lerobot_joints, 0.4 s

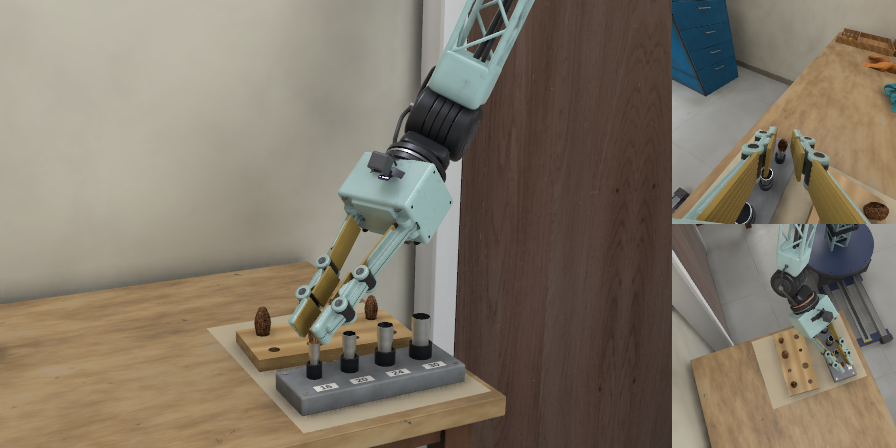R joints 42 57 101 -85 -44 -150, 857 -432 882, 71 29 -64, 38 -93 0, 25. Torso joints 166. Camera 1323 561 1311, -43 -86 -27, -90 44 1
{"j1.pos": 42.1, "j2.pos": 56.6, "j3.pos": 100.7, "j4.pos": -84.9, "j5.pos": -44.1, "j6.pos": -150.2, "grip.pos": 14, "t1.pos": 165.8}

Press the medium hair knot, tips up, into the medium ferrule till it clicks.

{"j1.pos": 42.4, "j2.pos": 55.6, "j3.pos": 101.1, "j4.pos": -85.7, "j5.pos": -44.1, "j6.pos": -149.4, "grip.pos": 14, "t1.pos": 166.0}
